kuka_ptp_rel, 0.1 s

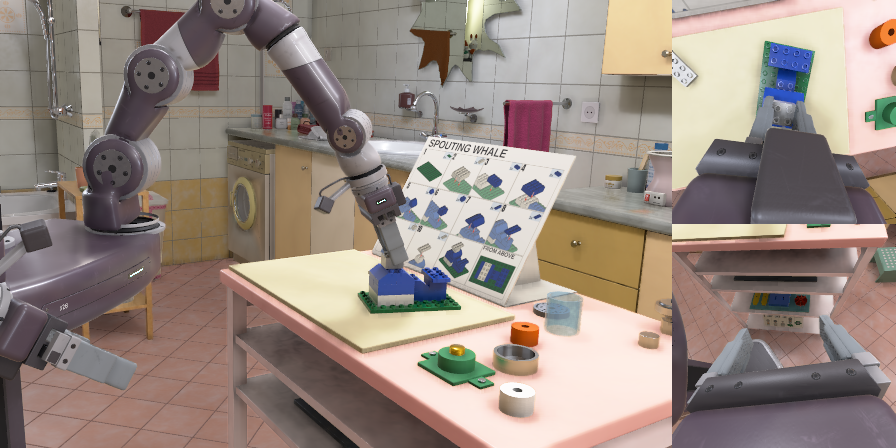R joints 56 22 16 143 66 54 -4, 274 -212 93, 42 70 -58, 87 -49 4, 94. L joints 15 24 10 109 -17 15 27, 497 323 101, 35 17 -92, 44 -90 0, 30. Torso joints 670. Base. Camera 692 -799 391, -25 94 -21, 96 26 2

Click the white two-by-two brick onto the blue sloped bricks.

L: PTP_REL {A1 -0.07, A2 0.04, A3 0.03, A4 -0.05, A5 -0.16, A6 0.00, A7 0.21}
L: GRIP(20.4)
